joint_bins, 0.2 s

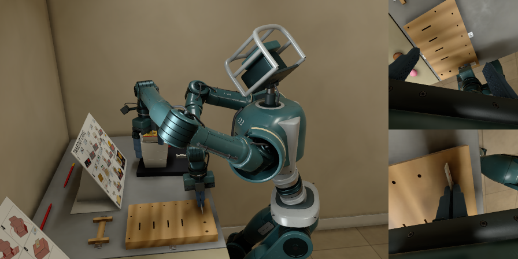R joints 108 -17 -112 98 -71 62 -5, 253 133 52, -6 -2 -100, -93 -37 6, 3. L joints 132 42 -111 103 -58 92 38, 418 187 289, 0 0 -100, -30 -95 1, 110. Torso joints 340. Base. Camera -46 1266 836, 25 -89 -38, -96 -26 -2

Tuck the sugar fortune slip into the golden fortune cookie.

128 128 128 128 128 128 128 14 128 128 128 128 128 128 128 255 128 128 128 128
